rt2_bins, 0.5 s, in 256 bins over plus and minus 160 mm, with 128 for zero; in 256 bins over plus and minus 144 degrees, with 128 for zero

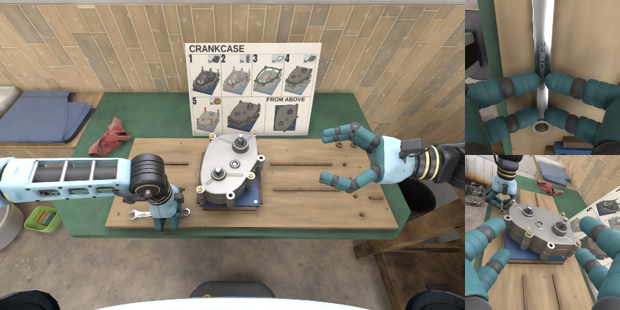R 365 -190 253, 26 93 -27, 93 -16 34, 70, tips 18 -43 129, 19 43 130, -19 43 129, -19 -43 130. L 333 169 14, 0 0 -100, 100 4 0, 3, tips 19 10 109, 19 -10 109, -19 -10 109, -19 9 108. Base. Head 0 55. Camera 125 -1 606, 57 0 -82, 0 -100 0

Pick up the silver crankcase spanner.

0 128 128 128 128 128 128 96 128 128 128 128 128 128 128 128 128 128 128 128 128 128 143 128 128 128 255 128 127 127 128 130 126 128 130 126 128 126 127 128 128 128 128 128
